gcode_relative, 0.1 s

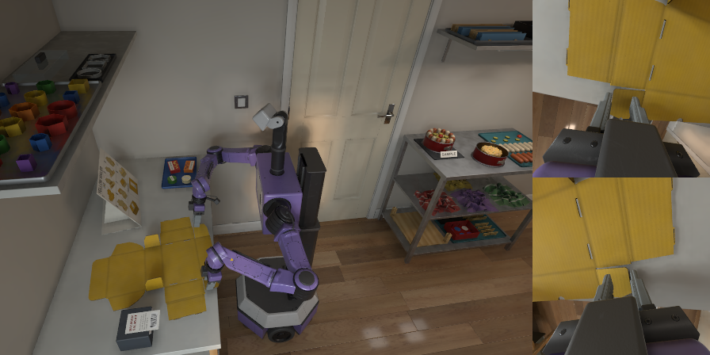R 442 11 826, 18 19 -97, 18 -97 -15, 33. L 375 370 827, 23 -12 -97, 17 -97 16, 34. Base. Camera 286 1229 2019, -12 -79 -60, -99 12 4

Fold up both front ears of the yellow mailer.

T1 G91 G1 X-1.0 Y5.0 Z-1.2 A1.3 B0.3 C0.0 S33.1
T2 G91 G1 X1.0 Y-5.5 Z-0.9 A-1.1 B-0.1 C0.2 S34.1
